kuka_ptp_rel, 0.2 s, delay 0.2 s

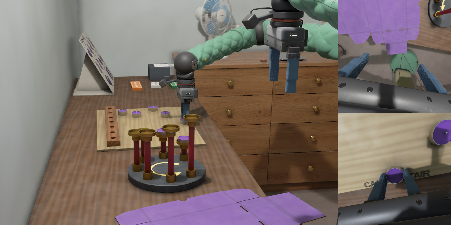R joints 88 72 -97 118 -95 82 -137, 649 -409 31, 0 0 -100, 7 -100 0, 36. L joints 109 67 -83 132 113 -103 68, 518 292 325, 0 0 -100, 0 -100 0, 110. Torso joints 574. Base. Camera 843 1270 548, -8 -96 -28, -100 8 0

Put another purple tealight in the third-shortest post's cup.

R: PTP_REL {A1 2.07, A2 -1.64, A3 -0.58, A4 -0.14, A5 1.34, A6 0.90, A7 0.60}
R: GRIP(28.6)
L: PTP_REL {A1 -0.12, A2 0.04, A3 -0.07, A4 0.05, A5 -0.14, A6 0.10, A7 -0.03}
SET_torso({t1 1.4})
SET_base({forward 0.1, left 0.0, turn_left 0.05})
